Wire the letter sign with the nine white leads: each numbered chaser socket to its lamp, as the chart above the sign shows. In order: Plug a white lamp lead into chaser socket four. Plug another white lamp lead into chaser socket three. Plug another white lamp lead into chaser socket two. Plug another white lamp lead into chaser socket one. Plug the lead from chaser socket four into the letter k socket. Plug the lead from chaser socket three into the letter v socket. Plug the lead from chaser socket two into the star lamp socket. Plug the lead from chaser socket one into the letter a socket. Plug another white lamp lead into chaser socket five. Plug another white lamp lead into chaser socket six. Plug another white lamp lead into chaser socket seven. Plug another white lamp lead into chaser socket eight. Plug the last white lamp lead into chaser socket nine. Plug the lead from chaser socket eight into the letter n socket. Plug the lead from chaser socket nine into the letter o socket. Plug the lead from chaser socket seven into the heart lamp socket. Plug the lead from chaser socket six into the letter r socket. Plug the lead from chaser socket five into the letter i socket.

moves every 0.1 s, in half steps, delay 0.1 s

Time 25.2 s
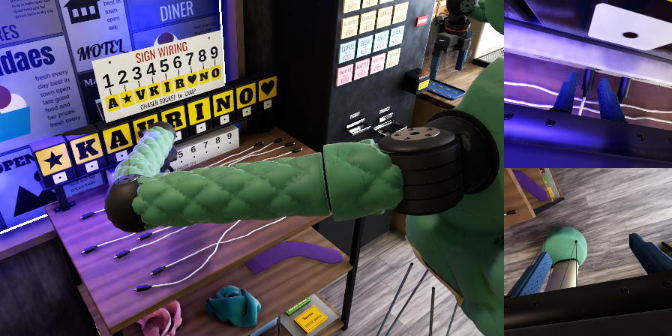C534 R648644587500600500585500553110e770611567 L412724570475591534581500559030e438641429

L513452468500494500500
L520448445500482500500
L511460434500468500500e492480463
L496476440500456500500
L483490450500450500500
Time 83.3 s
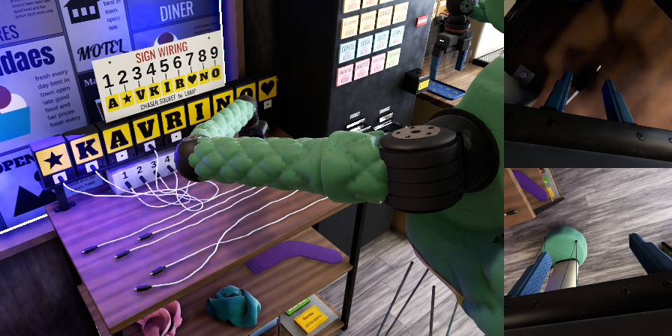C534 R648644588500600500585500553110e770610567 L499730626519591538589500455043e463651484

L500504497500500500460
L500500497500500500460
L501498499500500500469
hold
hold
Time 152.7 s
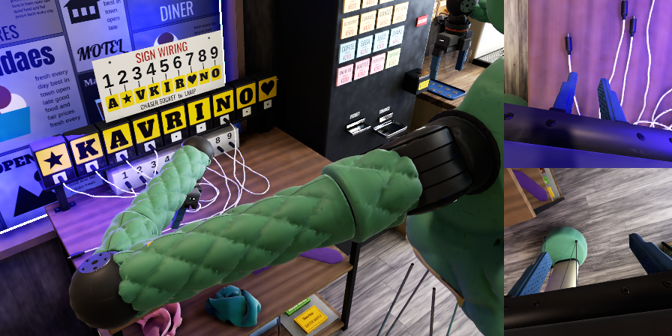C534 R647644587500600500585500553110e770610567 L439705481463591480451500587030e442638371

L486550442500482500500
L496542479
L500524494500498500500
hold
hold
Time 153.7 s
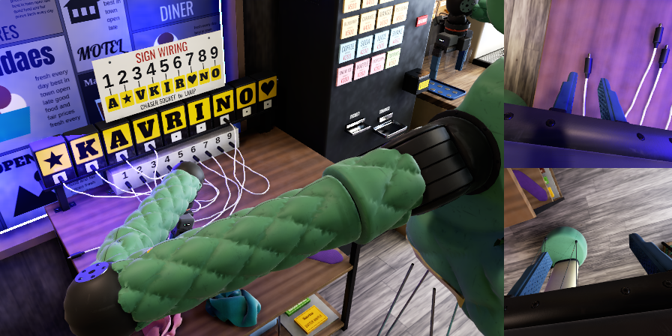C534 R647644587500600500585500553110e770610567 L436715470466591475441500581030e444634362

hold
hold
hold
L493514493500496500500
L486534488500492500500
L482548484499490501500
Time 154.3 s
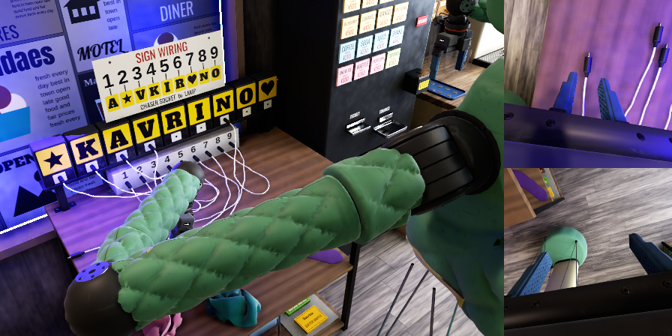C534 R647644587500600500585500553110e770610567 L435716470466591475440500580030e444634362

L481552483500490500500
L485544487
L490534490500498500500
L497522494
L500512497500500500470
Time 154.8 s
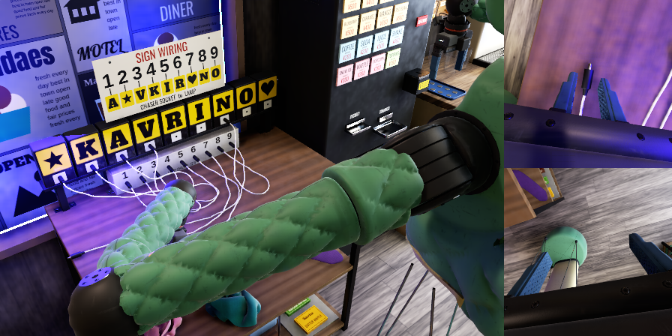C534 R647644587500600500585500553110e770610567 L431729467468591472435500576030e445638363

hold
L501500499
hold
hold
hold
L500474497
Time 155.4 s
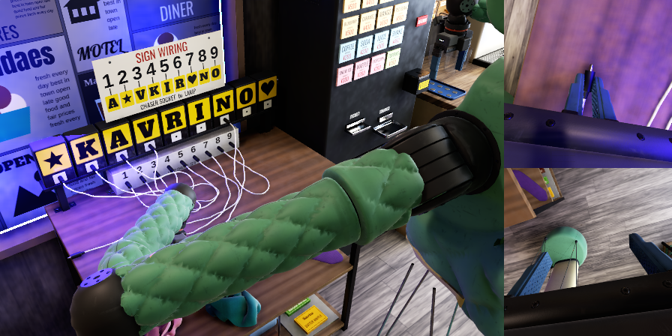C534 R647644587500600500585500553110e770610567 L430731467468591472435500576013e445638363

L503444500e496480501
L511414520500506500500
L522402546500516500500
L535422577500526500500
L546448608500536500500
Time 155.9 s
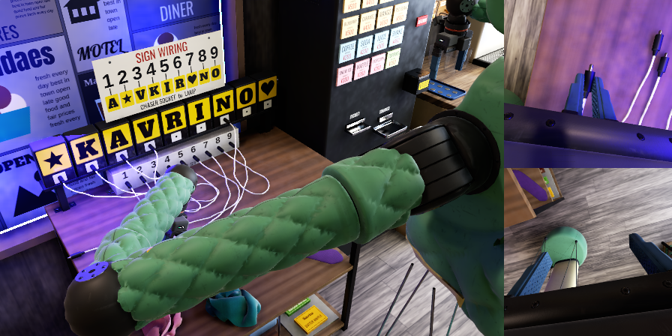C534 R647644587500600500585500553110e770610567 L433716471467591474439500579013e444634363

L553466621499540501500e482558600
L555468624500542503500
L554466620501542501500
L557466623501542499500
L557468623500542500500e496536614
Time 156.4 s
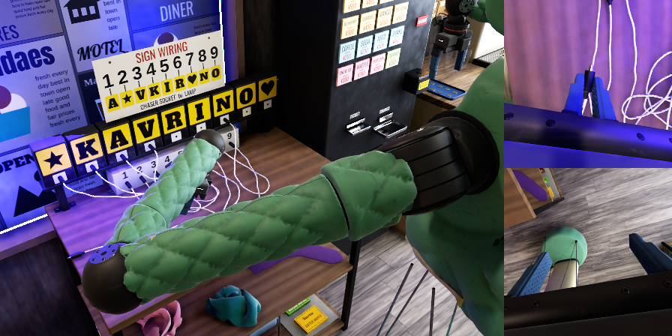C534 R647644588500600500585500553110e770611567 L446705503459591488472500596013e440647387

L557470623501542501500
L554472623503542500500
L554476623501540499500
L557478626500540500500e513516623
L555480624500540500500e516510618
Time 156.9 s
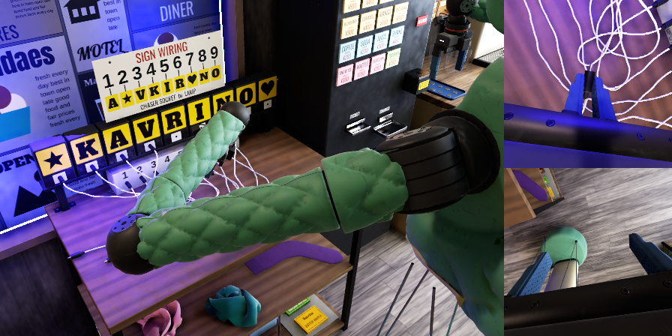C534 R648644588500600500585500553110e770610567 L461698537458591504510500599013e441655416

L557484626503540500500e520508614
L555490621503536500500e525508609
L555492621501536499500e532508611
L555494621501536499500e536506610
L554498623503536500500e539502607
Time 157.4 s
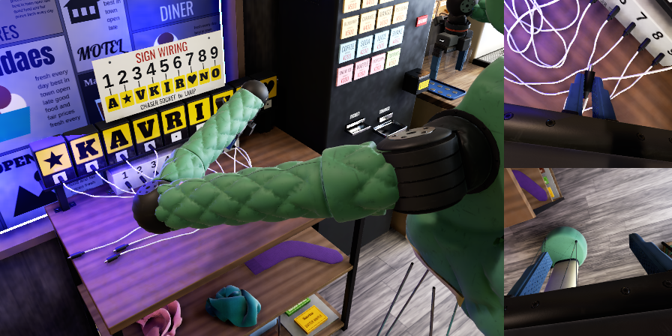C534 R648644588500600500585500553110e770610567 L477695571462591518545501590013e447656446

L554502623503534500500e543500606
L554502620501534499500
L553502619501534499500
L544504613503530500500
L535504603503526500500
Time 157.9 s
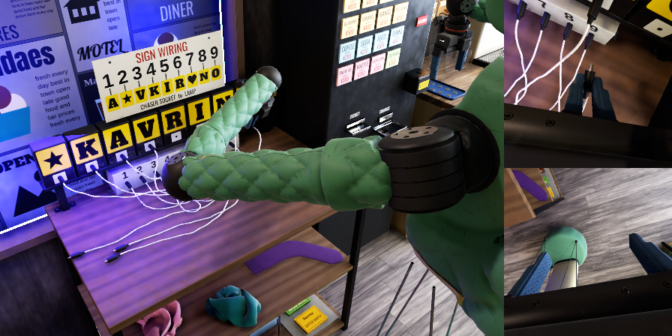C534 R648644588500600500585500553110e770610567 L492696606471591529571500570013e458656473

L512508579501518501500e542492567
L493508556501510499500
L481506541501504499500
L478508529
L484504515
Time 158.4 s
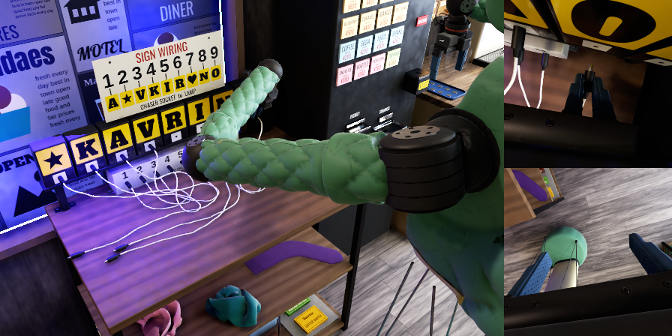C534 R648644588500600500585500553110e770610567 L495698626475591533581500559013e467654488

hold
L499496499
hold
hold
L499498499
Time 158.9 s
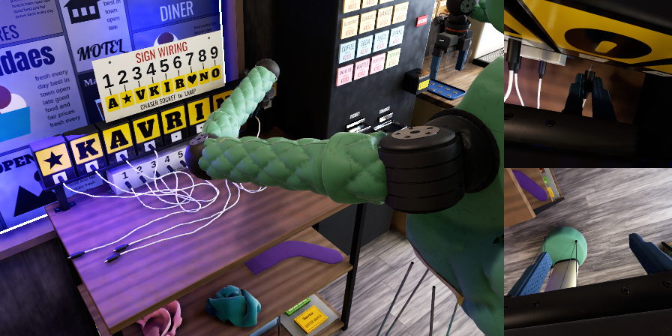C534 R648644587500600500585500553110e770610567 L494699629475591534581500559013e469654490

L497500503
L496500504
L496498504
L494496506
L493496507
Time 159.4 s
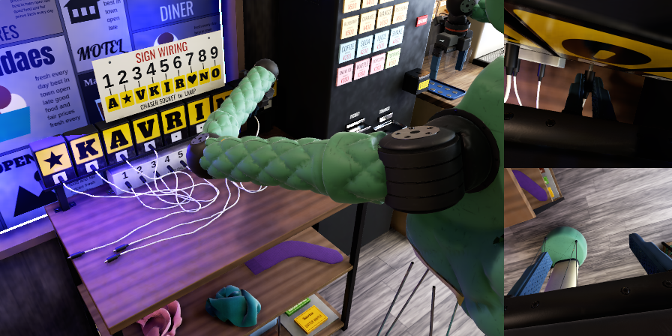C534 R648644588500600500585500553110e770610567 L493699631475591534581500559013e469654490

L493496507
L493496507
L490496510
L488496511
L488496511
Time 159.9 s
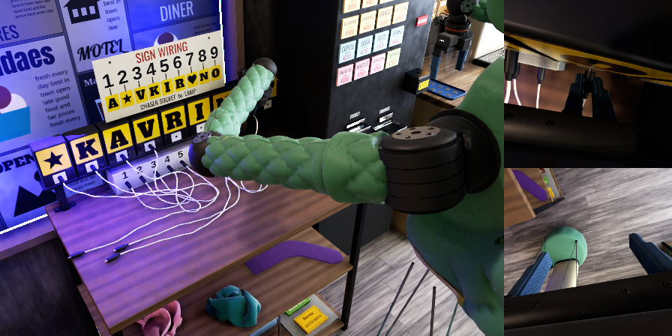C534 R648644587500600500585500553110e770610567 L491699632475591533580500559013e470654492

hold
hold
L497496500
L502496496
L503496494
hold
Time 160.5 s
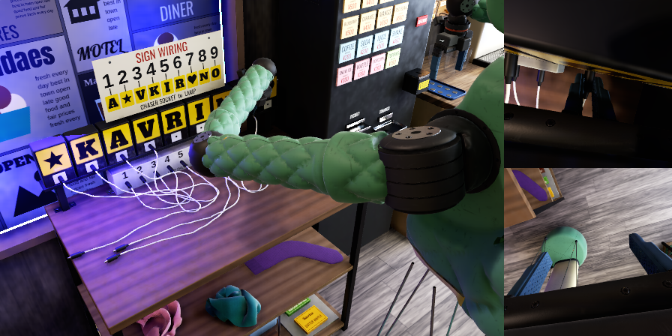C534 R648644588500600500585500553110e770611567 L491699633475591533581500559013e470654492

hold
L503496494500502500517
hold
hold
hold
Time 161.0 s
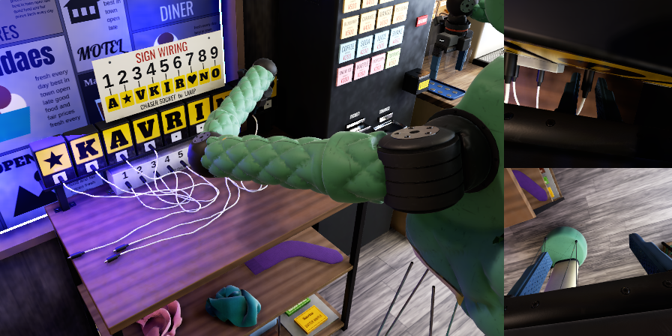C534 R648644588500600500585500553110e770610567 L492699632475591534581500559030e470654492

L499494496
L505476487e501490507
L510454473501498499500e492484497
L503450439501492499500e475490474
L488460406500482500500e463500450
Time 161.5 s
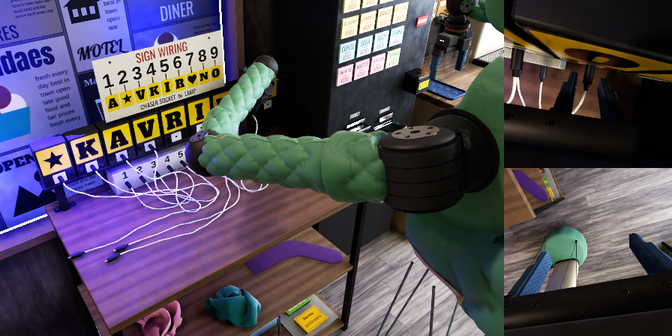C534 R648644588500600500585500553110e770610567 L493695630475591534581500559030e468652490

L457480386500472500500e456510431
L435496383500466500500e456512423
L421508379499464499500e457512417
L422508384499464499500e462508420
L420506382497462500500e465506417
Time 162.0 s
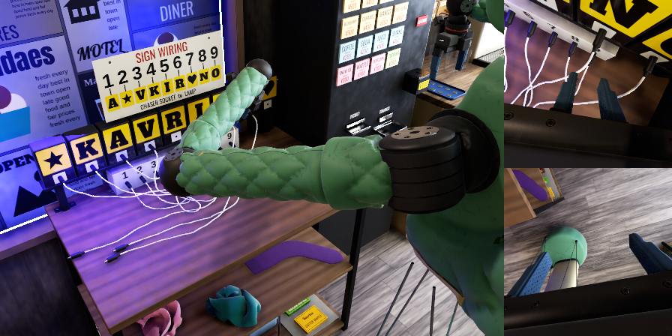C534 R648644587500600500585500553110e770610567 L481690602467590527564499577030e454653469

L422506381497462500500e469506416
L422506381500462500500e472506413
L422506381500462500500e475502413
L421508379500462500500e476498412
L423510382499462499500e481496413
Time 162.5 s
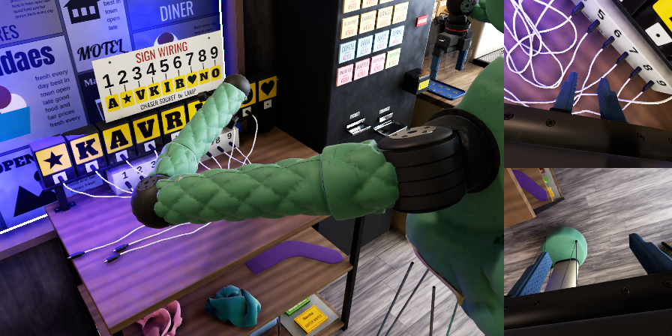C534 R648644587500600500585500553110e770610567 L459692571460591514533499594030e444653442

L423510382497462500500e485496415
L425510384499464501500e488492415
L420512382500464500500e489490411
L425514384500464500500e493488415
L425516384500464500500e496486418
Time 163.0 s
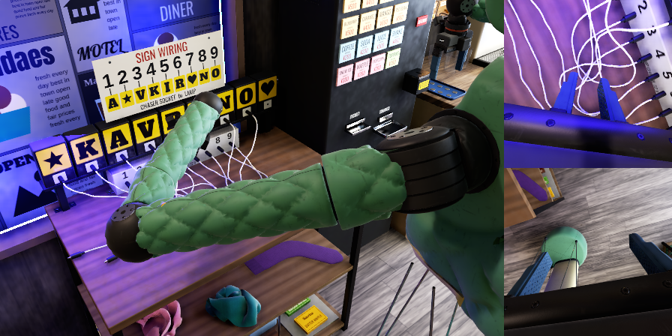C534 R648644587500600500585500553110e770610567 L438696539458591500499500600030e439650415

L425518384499464499500e497480419
L425520384499464499500
L426520388500464500500
L427520390499464501500
L427522387499464501500
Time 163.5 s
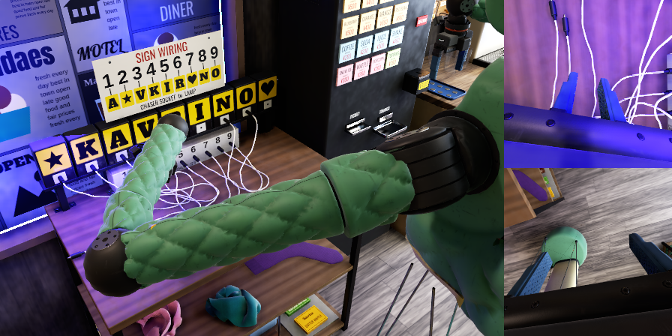C534 R647644587500600500585500553110e770610567 L418701509461591486466500594030e439644390

L433534392500468500500
L441544407500472500500e507484458
L463548441500482500500
L485542476500492500500
L499526493
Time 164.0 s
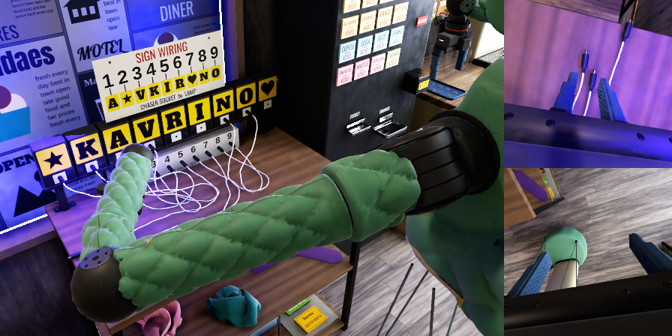C534 R647644587500600500585500553110e770610567 L401712484466591475442500581030e441639375

hold
hold
hold
hold
L494514494500498500500
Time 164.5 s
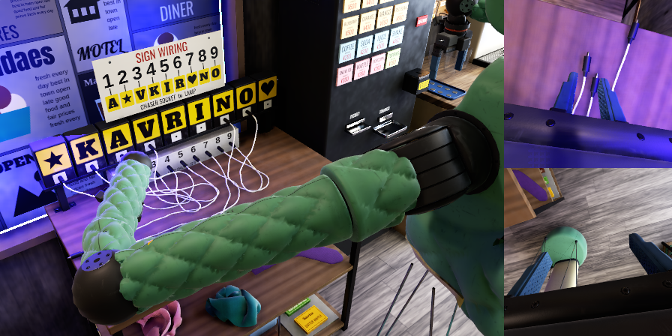C534 R647644587500600500585500553110e770610567 L400716483466591475441500581030e441640375

L488532487500496500500
L482546481
L482550481501496501500
L486546483
L490532490
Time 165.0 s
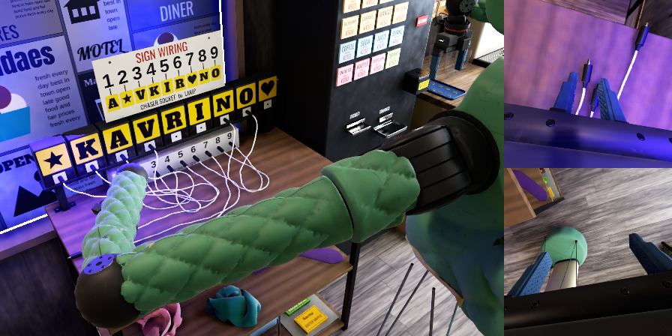C534 R647644587500600500585500553110e770610567 L397725480467591474439500579030e442643375

L494520494
L500512497500500500470
hold
hold
hold
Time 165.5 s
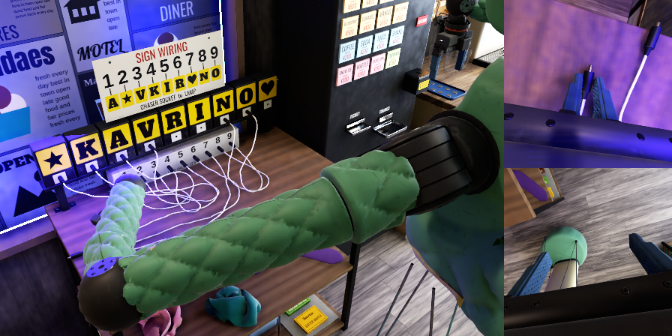C534 R647644587500600500585500553110e770610567 L395731479467591474438500579013e442645375

hold
hold
hold
L501474499
L504444502
L517414517500506500500e493478507
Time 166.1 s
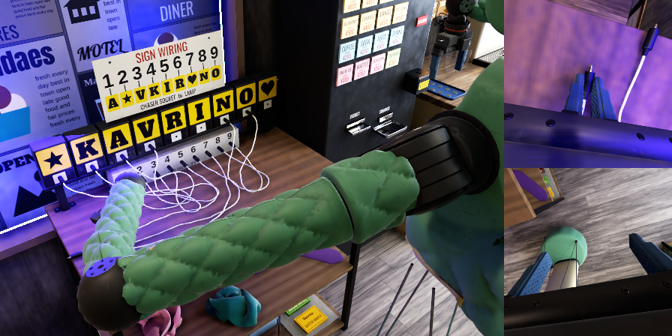C534 R647644587500600500585500553110e770610567 L395728479467591474438500579013e442644375

L535406539500514500500e491482517
L555422569500522500500e491504539
L573450594500528500500e490526562
L584468608500534500500e491536578
L583472606500534500500e493534579
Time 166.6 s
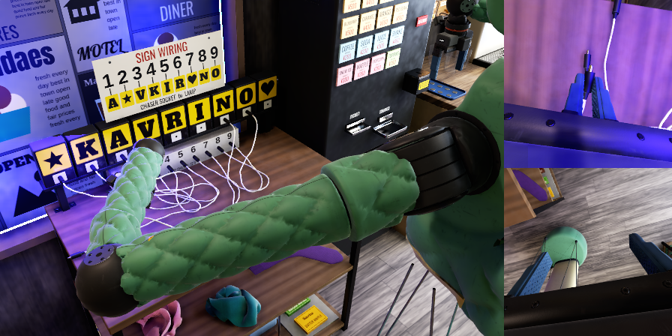C534 R647644587500600500585500553110e770611567 L408709495463591481454500589013e440641380

L585472607500534500500e495534585
L583472601500534500500e497530586
L584470605500534500500
L584472605500534500500
L584474605501534501500
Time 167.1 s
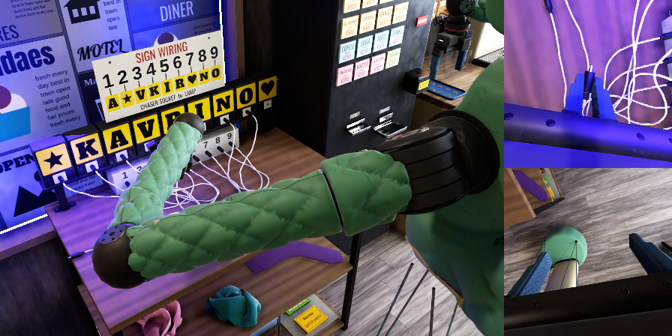C534 R647644587500600500585500553110e770610567 L431703524458591493484501599013e439649400

L585474607503536500500e508520601
L585474607501534499500e509514605
L584476605500534500500e515514608
L583482604500532500500e520516608
L584482605501532499500e525514609
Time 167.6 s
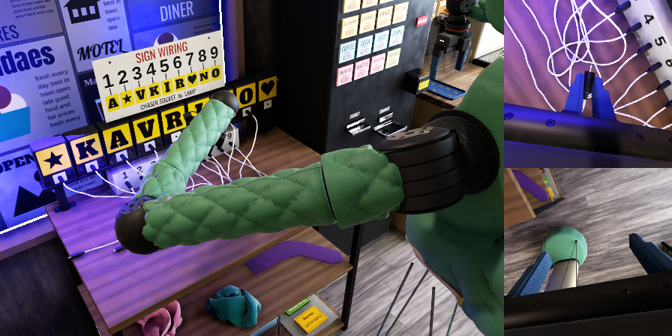C534 R648644588500600500585500553110e770611567 L454697554458591507517501599013e441654426

L584488605501530499500e529514608
L587488608503532500500e534510611
L587492608501532501500e540508611
L585494607500530500500e544506610
L585498607501528499500e549506609
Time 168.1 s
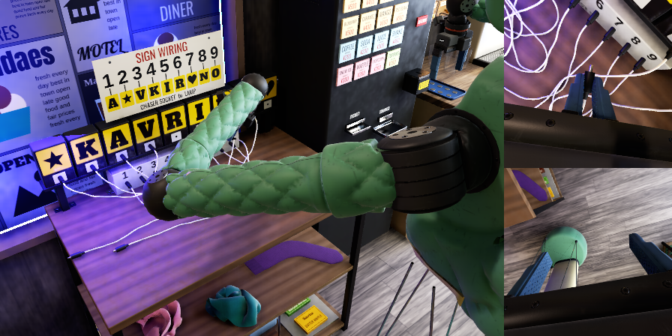C534 R648644588500600500585500553110e770610567 L478694583462591518544501590013e449656454

L584500605501528499500e553506604
L584502605501530499500e557504603
L585500607503530500500e563498603
L584500605503528500500e567498599
L581500602503528500500e570496596
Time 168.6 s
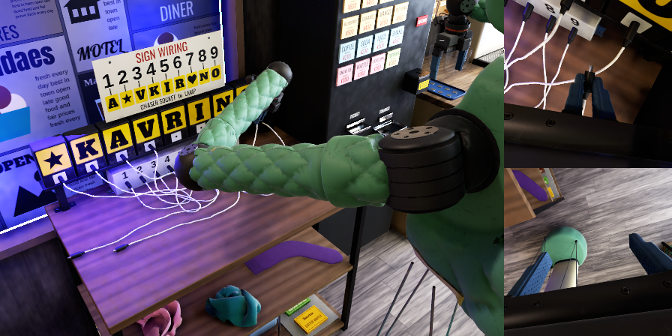C534 R648644588500600500585500553110e770610567 L501695613468591527566501575013e463656481

L577502601500528500500e573492594
L560502592500522500500
L532504574503516500500
L504506560503510500500
L482506542
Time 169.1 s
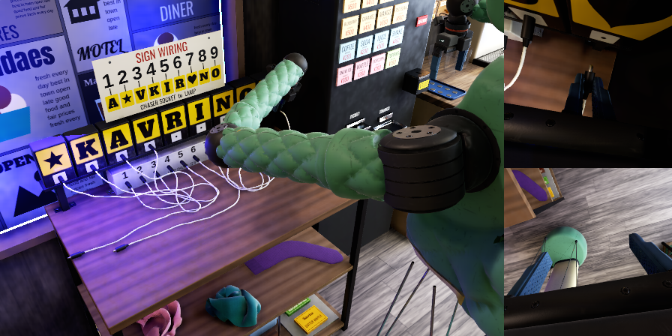C534 R648644588500600500585500553110e770610567 L517697638474591533580501560013e480654502

L478504529
L484502515
hold
hold
hold
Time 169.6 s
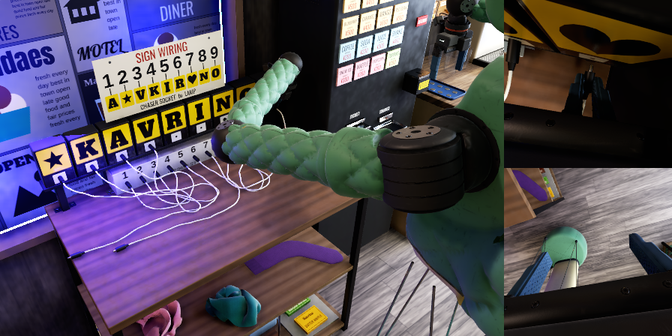C534 R648644588500600500585500553110e770610567 L514699644475591534581500559013e484653506

hold
L497498497
hold
L496498496
hold
L497496494
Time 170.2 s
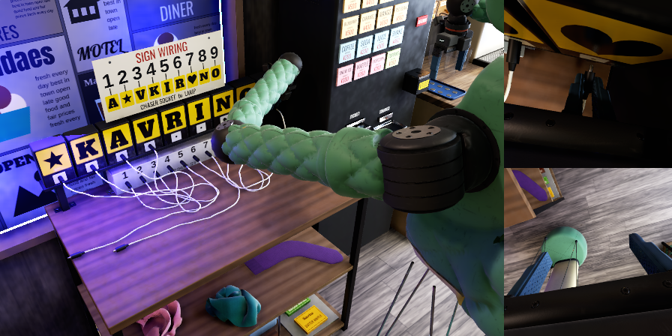C534 R648644588500600500585500553110e770610567 L513699644475591534581500559013e484653506

hold
hold
L500496500
L500498503
L500500506
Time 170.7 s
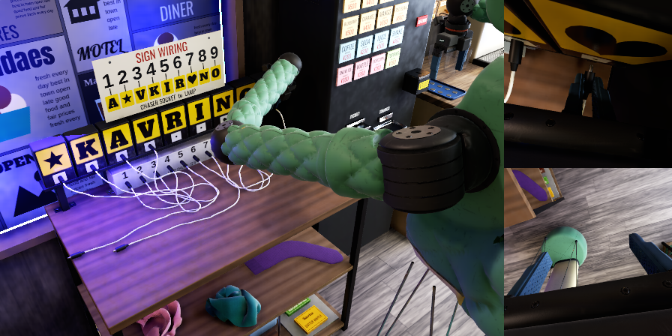C534 R648644587500600500585500553110e770610567 L513699644475591534581500559013e483653505

L497500506
L494496506
L491496505
L491496505
L491496505
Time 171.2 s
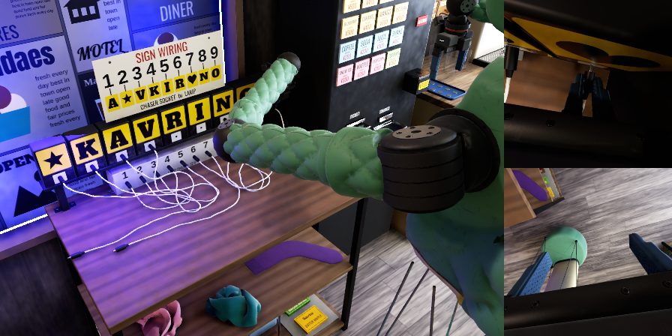C534 R648644588500600500585500553110e770610567 L512700646475591534581500559013e485653507

L491496508e515492516
L490496510
L488496511
hold
L493496504
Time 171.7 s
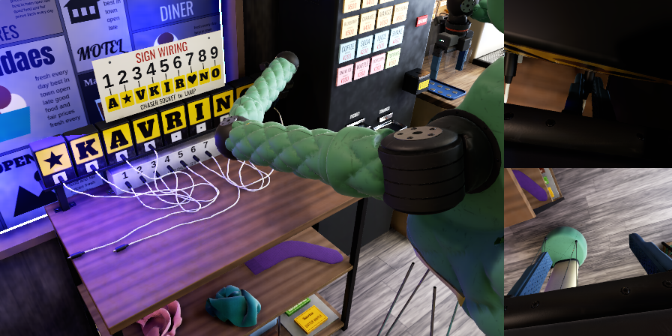C534 R648644587500600500585500553110e770611567 L511700648475591533581501559013e486652508

hold
hold
L497496500
L500496494
hold
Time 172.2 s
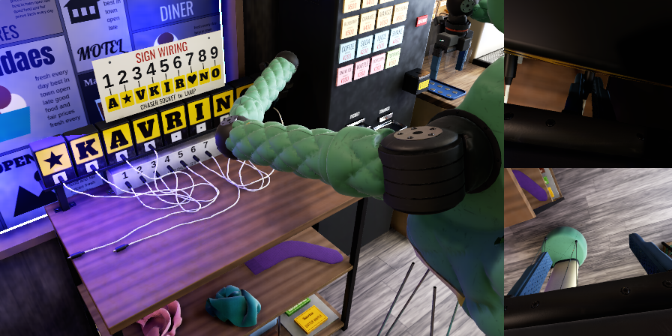C534 R648644588500600500585500553110e769611567 L511700648475591533581501559013e486652508

hold
hold
hold
L500496494500500500517
hold
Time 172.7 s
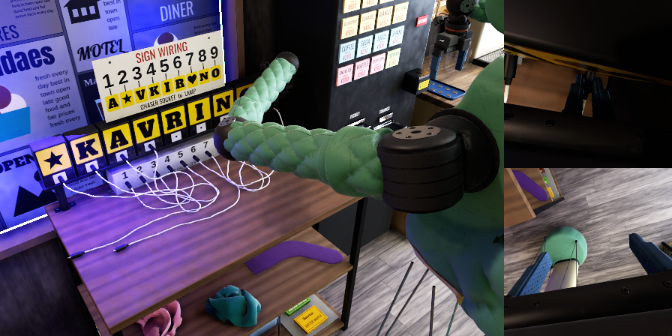C534 R648644588500600500585500553110e770611567 L511700647475591534581500559013e485652508

hold
hold
L502494496
L507474487
L510454473
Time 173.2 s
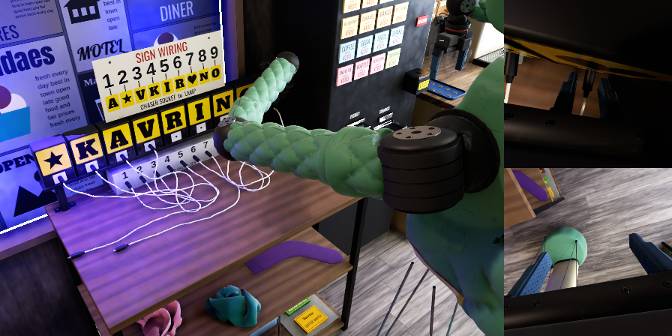C534 R648644588500600500585500553110e770611567 L511699647475591534581501559030e485652507

L501450441501492499500
L485460409500484500500e456500457
L454480392500476500500e445506439
L429496388499468499500e444514429
L418508388499466499500e448520425
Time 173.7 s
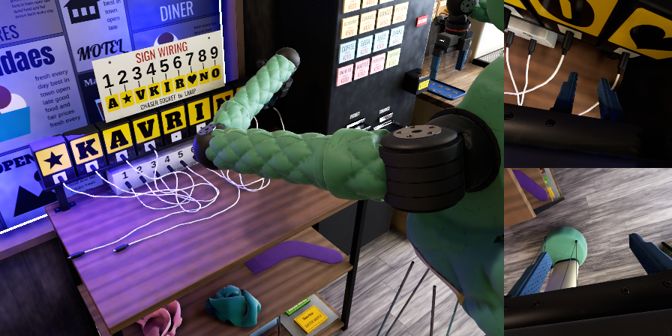C534 R648644587500600500585500553110e770610567 L506690626470590531572500570030e473651496

L417506391500466500500e451516425
L415504388500464500500e452514421
L416506386497464500500e458514421
L413504384497464500500e459512417
L415506385499464499500e462512414
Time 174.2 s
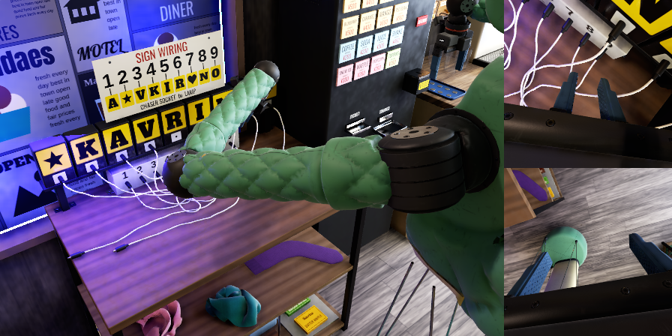C534 R648644588500600500585500553110e770610567 L484692597462591520546500589030e457655472

L415508385500464500500e464506413
L415506385500464500500e467502413
L418506385499466501500e471502412
L418508385497466500500e475502410
L416510386499466499500e478498410
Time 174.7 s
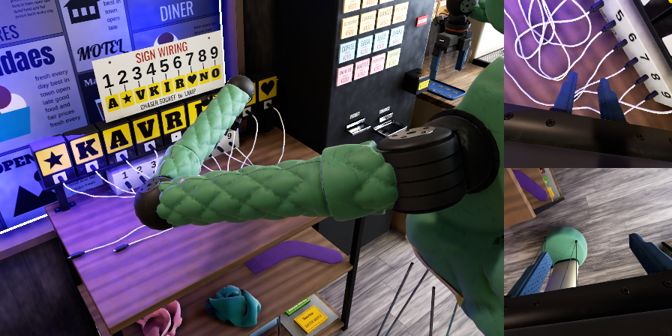C534 R648644587500600500585500553110e770610567 L461694567458590507516500599030e446656446

L416512386500466500500e481496410
L418514388500466500500e485494415
L418514388500466500500e488492412
L420514391500466500500e490486421
L418518388499466501500
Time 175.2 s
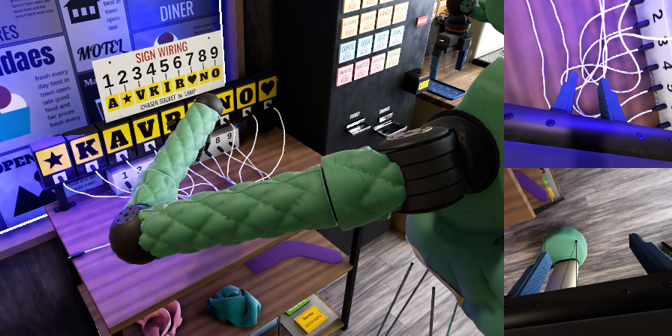C534 R648644587500600500585500553110e770610567 L439698538458591494484499599030e441653419

L418518388500466500500
L420520391499466499500
L420520391499466499500e500480431
L420522391500468500500e502476429
L426530397499470501500e504482438
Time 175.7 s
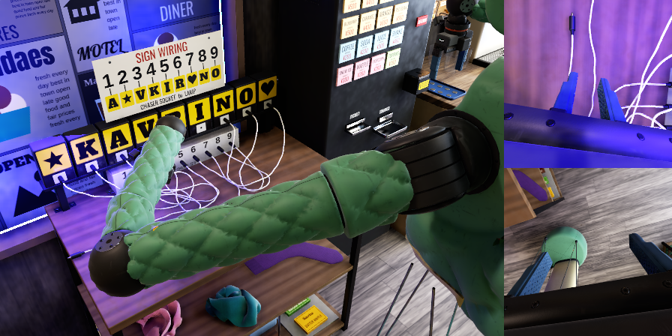C534 R647644587500600500585500553110e770610567 L416704508463591481454500589030e439648395

L435542409500472500500e507494455
L462546445500484500500e505504482
L485544476500494500500
L499526496
hold
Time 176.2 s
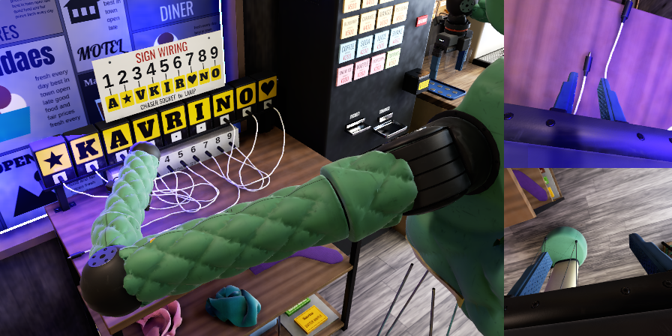C534 R647644587500600500585500553110e770610567 L404715492467591475440500580030e441645383

hold
L503496497
hold
hold
L503498500
L506496503
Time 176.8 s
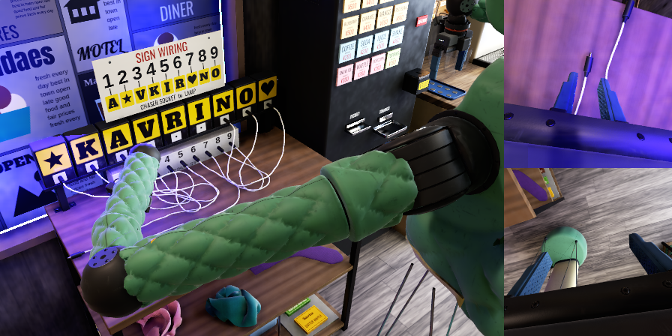C534 R647644587500600500585500553110e770610567 L404715492467591475440500580030e441645382

hold
hold
hold
L495514491
L486534486
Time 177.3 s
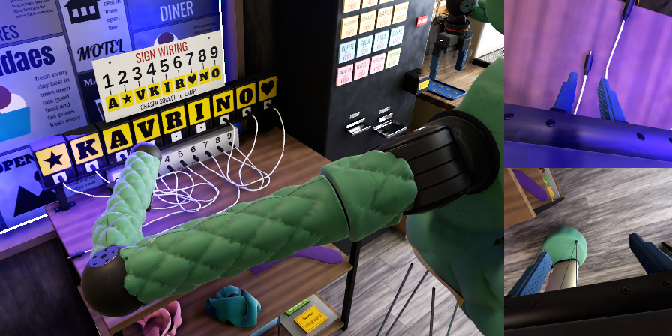C534 R647644587500600500585500553110e770610567 L405715493467591475440500580030e441646383

L479546481
L476550481
L482544484
L490534490
L494520494
